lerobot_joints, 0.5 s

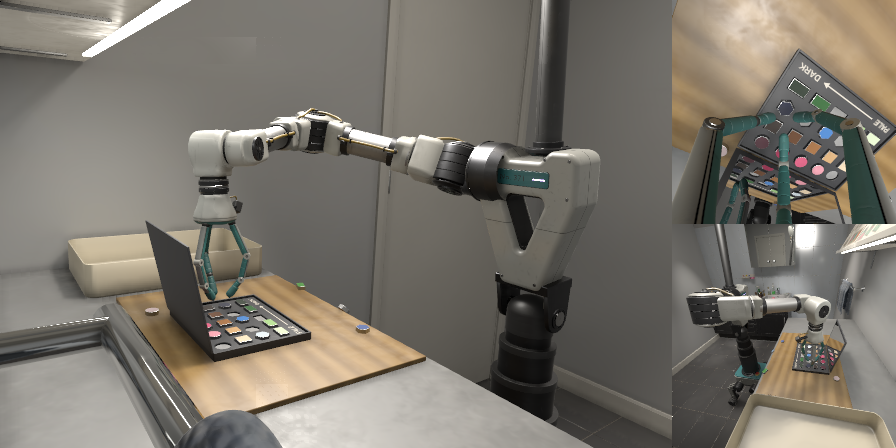R joints 117 57 -114 101 104 -80 -53, 602 -332 896, -1 9 -100, -7 99 9, 29, tips 0 -21 200, 18 11 200, -18 10 199. Torso joints 274. Base. Camera 969 600 1228, -57 -80 -18, -82 57 4
{"j1.pos": 117.3, "j2.pos": 57.4, "j3.pos": -113.6, "j4.pos": 101.4, "j5.pos": 104.2, "j6.pos": -80.0, "j7.pos": -53.5, "grip.pos": 17, "thumb_x.pos": 0.0, "thumb_y.pos": -20.6, "thumb_z.pos": 199.8, "index_x.pos": 18.4, "index_y.pos": 10.7, "index_z.pos": 199.6, "middle_x.pos": -18.2, "middle_y.pos": 10.1, "middle_z.pos": 199.3, "t1.pos": 273.5, "forward.pos": 0.0, "left.pos": 0.0, "turn_left.pos": 0.0}

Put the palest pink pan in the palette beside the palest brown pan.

{"j1.pos": 111.9, "j2.pos": 51.2, "j3.pos": -110.2, "j4.pos": 71.1, "j5.pos": 112.0, "j6.pos": -84.0, "j7.pos": -81.2, "grip.pos": 17, "thumb_x.pos": 0.0, "thumb_y.pos": -20.5, "thumb_z.pos": 199.8, "index_x.pos": 18.3, "index_y.pos": 10.6, "index_z.pos": 199.6, "middle_x.pos": -18.3, "middle_y.pos": 10.1, "middle_z.pos": 199.2, "t1.pos": 272.7, "forward.pos": 0.0, "left.pos": -0.1, "turn_left.pos": 0.0}
